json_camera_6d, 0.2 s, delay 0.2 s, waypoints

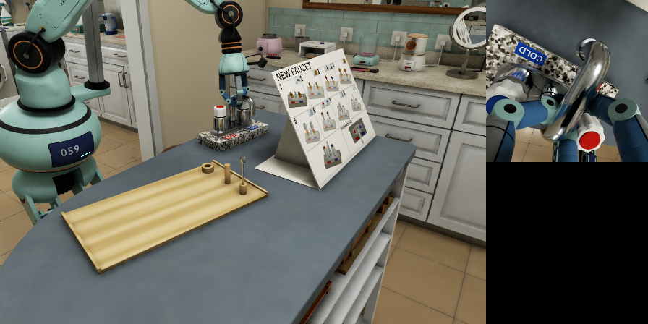R -18 -177 1098, 9 95 29, -70 27 -66, 0, tips 0 -7 143, 6 2 142, -4 4 141. Camera 1292, 0 -89 -45
{"arm": {"position": [-0.018, -0.177, 1.098], "rotation": [0.706, 0.139, -0.694, -0.702, 0.266, -0.661], "gripper": 0.000, "thumb": [0.000, -0.007, 0.143], "index": [0.006, 0.002, 0.142], "middle": [-0.004, 0.004, 0.141]}}

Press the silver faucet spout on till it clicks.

{"arm": {"position": [-0.018, -0.177, 1.098], "rotation": [0.706, 0.138, -0.694, -0.702, 0.267, -0.660], "gripper": 0.007, "thumb": [0.000, 0.005, 0.136], "index": [-0.009, -0.006, 0.131], "middle": [0.009, -0.005, 0.131]}}
